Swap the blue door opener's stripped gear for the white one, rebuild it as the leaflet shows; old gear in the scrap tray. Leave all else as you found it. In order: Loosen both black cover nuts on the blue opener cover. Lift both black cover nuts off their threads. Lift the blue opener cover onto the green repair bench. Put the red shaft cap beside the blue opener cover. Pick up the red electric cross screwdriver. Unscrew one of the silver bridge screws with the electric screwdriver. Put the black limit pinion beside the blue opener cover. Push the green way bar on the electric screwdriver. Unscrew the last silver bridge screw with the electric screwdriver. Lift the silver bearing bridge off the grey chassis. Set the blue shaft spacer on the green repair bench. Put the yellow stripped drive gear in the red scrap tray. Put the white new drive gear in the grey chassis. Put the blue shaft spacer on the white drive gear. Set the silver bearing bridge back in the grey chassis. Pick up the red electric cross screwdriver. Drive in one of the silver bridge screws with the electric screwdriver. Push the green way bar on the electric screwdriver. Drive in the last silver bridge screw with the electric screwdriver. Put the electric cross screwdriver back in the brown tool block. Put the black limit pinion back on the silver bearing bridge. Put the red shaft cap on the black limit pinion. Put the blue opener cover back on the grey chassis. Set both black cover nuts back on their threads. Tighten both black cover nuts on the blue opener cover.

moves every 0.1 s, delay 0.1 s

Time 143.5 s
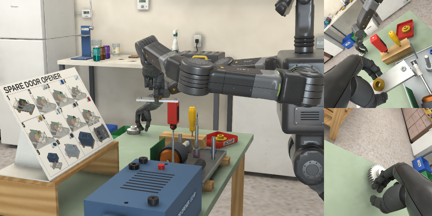C513 R476651798500600500417500556007t515535623i523558625m506558624r490540566l479539559e569577765 L495590680500600500484500401034t515478624i523429625m506429625r490457556l478458551e525556589

R502497499t500507498i500497499m500498499r500500498l500500499
R502491499t501511496i499495498m499496498r500500497l500500498
R502482497t499497501i500502501m500502501r500500501l500500501
R504471491i501505502m500504502
R508463484t499491503r500500502l500500502
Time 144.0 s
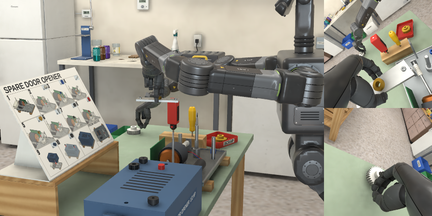C513 R477646797500600500417500556005t515538623i523558625m506558625r490540566l479539559e571573767 L495590680500600500484500401034t515478624i523429625m506429625r490457556l478458551e525556589

R513457474
R516455466
R518456461
R518455460e519473510
R518456460
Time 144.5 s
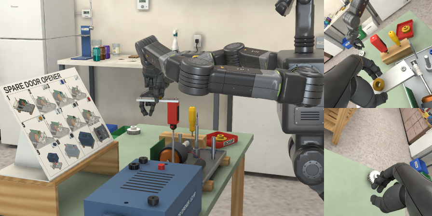C513 R484625782499600500417499556010t515534624i524560626m506560625r490540566l479539560e582559775 L495590680500600500484500401034t515478624i523429625m506429625r490457556l478458551e525556589

R518456460
R517456460499499499500
R518456460
R518456460
R518456459
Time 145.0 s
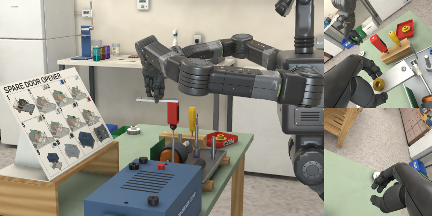C513 R492605764499600500417499556010t515534624i524560626m506560625r490540566l479539560e588550777 L495590680500600500484500401034t515478624i523429625m506429625r490457556l478458551e525556589

R518459457
R519464454500499499500e499480494
R522472450
R523480447
R524490446
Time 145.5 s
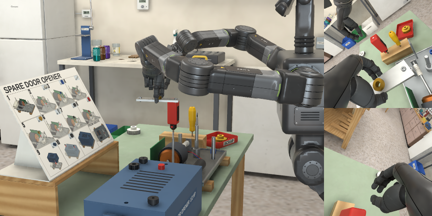C513 R502590742499600500417499555010t515534624i524560626m506560625r490540566l479539560e588541775 L495590680500600500484500401034t515478624i523429625m506429625r490457556l478458551e525556589

R522494448
R520498455
R515499466
R509499480
R504499492
